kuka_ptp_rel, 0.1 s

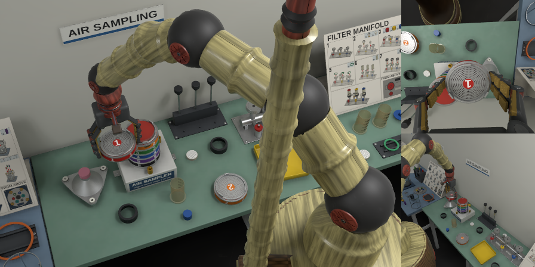R joints -51 47 25 69 0 39 32, 465 539 227, 0 0 -100, -34 94 -1, 107. Torso joints 464. Base. Camera -508 321 1500, 62 -1 -78, -2 -100 1

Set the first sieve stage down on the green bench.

PTP_REL {A1 -1.83, A2 0.61, A3 0.23, A4 -0.27, A5 0.00, A6 -0.58, A7 1.83}
GRIP(95.9)
